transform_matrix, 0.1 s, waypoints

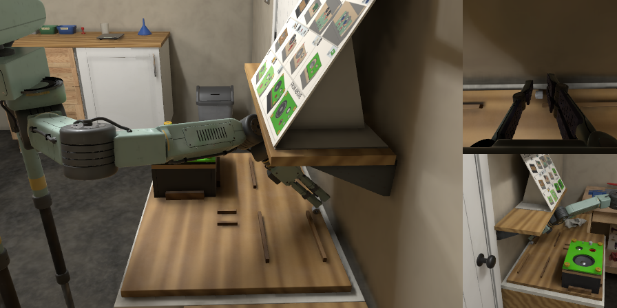R 916 -87 75, 72 -1 -69, -1 -100 0, 25. Base. Camera 680 -913 590, 2 90 -44, 100 -2 0
matrix: 0.693 -0.008 0.721 0.916 -0.006 -1.000 -0.005 -0.087 0.721 -0.001 -0.693 0.075; gripper: 0.025
base: 0.000 0.000 0.000

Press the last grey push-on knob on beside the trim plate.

matrix: 0.694 -0.007 0.720 0.915 -0.006 -1.000 -0.004 -0.087 0.720 -0.001 -0.694 0.075
base: 0.000 0.001 0.000
